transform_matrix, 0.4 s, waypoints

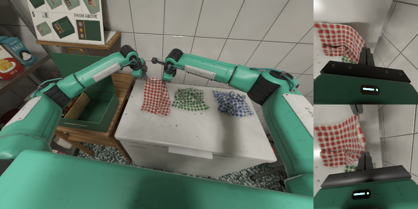R 719 56 165, 35 24 -90, 93 1 36, 2. L 717 175 169, 35 -25 -90, 93 -2 36, 2. Base. Head 9 52. Camera 132 13 654, 61 9 -79, 15 -99 0
right matrix: -0.096 0.932 0.350 0.719 0.970 0.009 0.243 0.056 0.223 0.363 -0.905 0.165; gripper: 0.002
left matrix: 0.105 0.932 0.347 0.717 0.968 -0.016 -0.251 0.175 -0.228 0.362 -0.904 0.169; gripper: 0.002
base: 0.000 0.000 0.000
head: 0.150 0.901

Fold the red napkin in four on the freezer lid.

right matrix: -0.098 0.929 0.356 0.740 0.970 0.009 0.243 0.051 0.223 0.369 -0.902 0.144; gripper: 0.003
left matrix: 0.103 0.928 0.358 0.738 0.969 -0.012 -0.248 0.171 -0.226 0.372 -0.900 0.147; gripper: 0.003
base: 0.000 0.000 0.001
